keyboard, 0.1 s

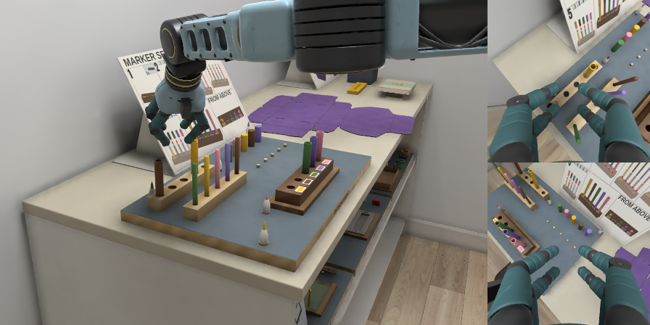R 187 208 1200, -51 84 -17, -32 0 95, 27, tips 19 -22 131, 19 22 131, -19 22 131, -19 -22 131. L -121 284 861, -18 84 51, 94 -1 34, 25, tips 19 21 131, 19 -21 131, -19 -21 131, -19 21 131. Base. Camera 456, 1 37 93, 100 -3 0

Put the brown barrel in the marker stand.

L> a5 f5 s1 x1
